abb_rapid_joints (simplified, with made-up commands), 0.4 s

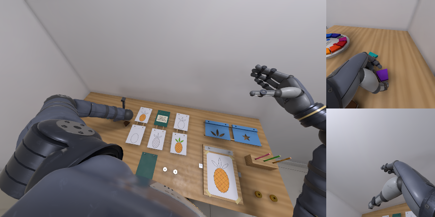R joints 27 25 -7 120 -103 51 -121, 512 -70 505, -4 100 -4, 99 5 15, 96, tips 15 -12 123, 21 106 124, 4 106 125, -13 107 122, -28 104 102. L joints 28 67 -78 89 19 -81 -165, 370 595 23, 48 40 -78, 64 -77 0, 29, tips 15 -16 124, 15 -77 126, 6 -43 74, -10 -40 66, -22 -39 60. Torso joints 776. Base. Camera 115 39 720, 53 32 -79, 51 -86 0
T_ROB_R: MoveAbsJ [27.2,25.0,-7.5,120.4,-103.2,51.2,-120.8], v10, fine, tool0;
T_ROB_R: g_MoveTo 96.0;
T_ROB_R: Set_thumb [14.9,-12.0,123.1];
T_ROB_R: Set_index [21.1,105.6,124.2];
T_ROB_R: Set_middle [3.9,106.3,125.3];
T_ROB_R: Set_ring [-12.5,106.7,121.6];
T_ROB_R: Set_little [-28.1,104.4,102.2];
T_ROB_L: MoveAbsJ [27.7,67.5,-77.6,89.3,19.3,-81.2,-164.8], v10, fine, tool0;
T_ROB_L: g_MoveTo 29.0;
T_ROB_L: Set_thumb [15.0,-16.1,124.4];
T_ROB_L: Set_index [15.4,-76.8,125.8];
T_ROB_L: Set_middle [6.2,-43.3,73.8];
T_ROB_L: Set_ring [-9.9,-40.4,65.8];
T_ROB_L: Set_little [-21.5,-39.0,59.9];
Set_torso [775.8];
Set_base [0.0,0.0,0.0];

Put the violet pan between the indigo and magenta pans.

T_ROB_L: MoveAbsJ [27.6,67.2,-77.7,88.8,19.2,-81.0,-164.8], v10, fine, tool0;
T_ROB_L: g_MoveTo 18.9;
T_ROB_L: Set_thumb [15.0,-21.3,124.4];
T_ROB_L: Set_index [15.5,-67.5,125.8];
T_ROB_L: Set_middle [6.2,-43.6,73.2];
T_ROB_L: Set_ring [-9.9,-40.5,65.6];
T_ROB_L: Set_little [-21.3,-39.0,60.0];
